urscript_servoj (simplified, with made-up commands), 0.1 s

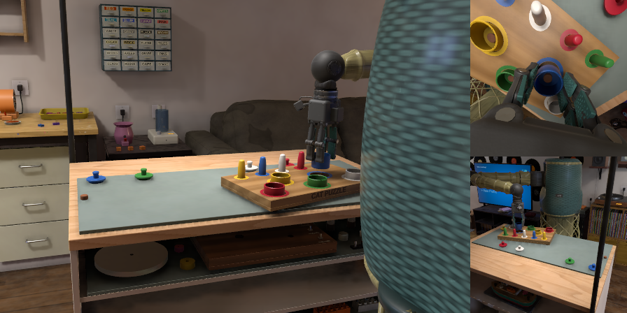R joints 96 65 81 131 89 85 -124, 554 -257 100, 1 0 -100, 17 -99 0, 48. Torso joints 603. Camera -240 675 380, 76 -61 -24, -62 -79 2
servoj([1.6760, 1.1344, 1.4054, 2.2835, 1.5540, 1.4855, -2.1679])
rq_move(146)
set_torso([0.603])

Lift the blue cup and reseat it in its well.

servoj([1.6689, 1.1320, 1.3983, 2.2832, 1.5442, 1.4760, -2.1654])
rq_move(171)
